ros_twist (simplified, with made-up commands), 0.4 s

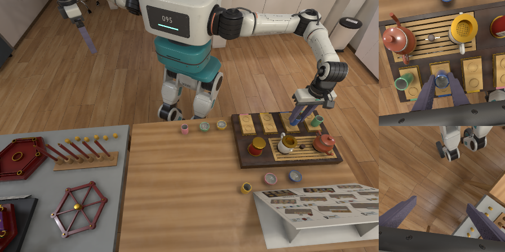R 325 -326 300, 0 0 -100, 51 86 0, 128. L 164 634 110, 0 0 -100, 51 -86 0, 32. Base. Camera 793 468 783, -47 -29 -83, -48 88 -3

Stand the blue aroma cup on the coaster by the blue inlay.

right_twist: {linear: {x: 0.000, y: 0.000, z: 0.000}, angular: {x: 0.00, y: 0.00, z: 0.00}}
right_gripper: {position: 0.128}
left_twist: {linear: {x: -0.002, y: 0.005, z: -0.013}, angular: {x: 0.00, y: 0.00, z: 0.00}}
left_gripper: {position: 0.000}
cmd_vel: {linear: {x: 0.000, y: 0.000}, angular: {z: 0.000}}
